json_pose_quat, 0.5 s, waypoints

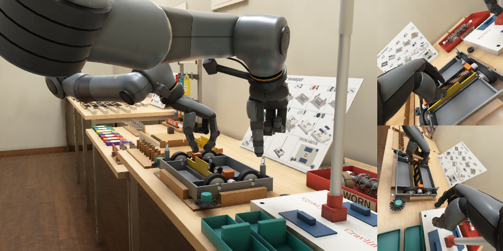R 465 -220 973, 0 0 -100, 66 76 0, 16, tips 17 24 123, 25 68 125, 6 44 75, -13 40 66. L 442 23 924, 7 -1 -100, -99 7 -7, 16, tips 17 -31 124, 25 -63 125, 6 -63 125, -13 -40 63. Base. Camera 84 -846 1130, 34 92 -16, 94 -35 0
{"right": {"position": [0.465, -0.220, 0.973], "rotation": [0.002, 0.350, 0.937, -0.002], "gripper": 0.016, "thumb": [0.017, 0.024, 0.123], "index": [0.025, 0.068, 0.125], "middle": [0.006, 0.044, 0.075], "ring": [-0.013, 0.040, 0.066]}, "left": {"position": [0.442, 0.023, 0.924], "rotation": [0.020, -0.680, 0.733, -0.028], "gripper": 0.016, "thumb": [0.017, -0.031, 0.124], "index": [0.025, -0.063, 0.125], "middle": [0.006, -0.063, 0.125], "ring": [-0.013, -0.040, 0.063]}, "base": [0.000, 0.000, 0.000]}

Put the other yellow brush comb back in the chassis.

{"right": {"thumb": [0.017, 0.023, 0.124]}, "left": {"position": [0.518, 0.190, 0.944], "rotation": [0.020, -0.680, 0.733, -0.026], "gripper": 0.015, "middle": [0.006, -0.062, 0.124], "ring": [-0.013, -0.041, 0.066]}}
